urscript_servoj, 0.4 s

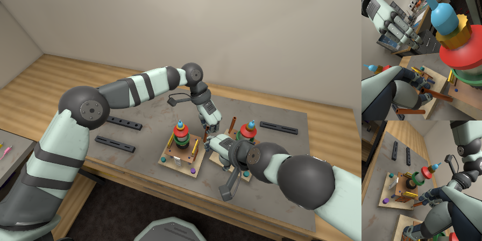R joints 141 46 58 131 41 -8 -50, 412 -96 204, 0 1 -100, 65 76 1, 59, tips 12 4 104, 20 75 105, 5 75 105, -8 34 56. L joints 115 -3 33 56 -21 -69 -82, 527 -43 156, 1 1 -100, 50 86 1, 5, tips 13 -29 104, 21 -47 105, 5 -47 105, -8 -37 47. Torso joints 680. Base. Camera 219 -87 675, 50 23 -83, 32 -94 -7
servoj([2.4588, 0.8019, 1.0047, 2.2814, 0.7151, -0.1333, -0.8680]) # right
rq_move(69) # right
set_thumb([0.012, 0.004, 0.104]) # right
set_index([0.020, 0.075, 0.105]) # right
set_middle([0.005, 0.075, 0.105]) # right
set_ring([-0.008, 0.034, 0.056]) # right
servoj([2.0148, -0.0449, 0.5722, 0.9797, -0.3597, -1.2083, -1.4299]) # left
rq_move(238) # left
set_thumb([0.013, -0.029, 0.104]) # left
set_index([0.021, -0.047, 0.105]) # left
set_middle([0.005, -0.047, 0.105]) # left
set_ring([-0.008, -0.037, 0.047]) # left
set_torso([0.680])
set_base([0.000, 0.000, 0.0000])

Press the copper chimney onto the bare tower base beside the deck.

rq_move(68) # right
set_ring([-0.008, 0.034, 0.055]) # right
servoj([2.0183, -0.0403, 0.5681, 0.9900, -0.3625, -1.2037, -1.4319]) # left
rq_move(255) # left
set_thumb([0.014, -0.037, 0.101]) # left
set_index([0.019, -0.044, 0.104]) # left
set_middle([0.005, -0.044, 0.104]) # left
set_base([0.000, 0.000, 0.0001])
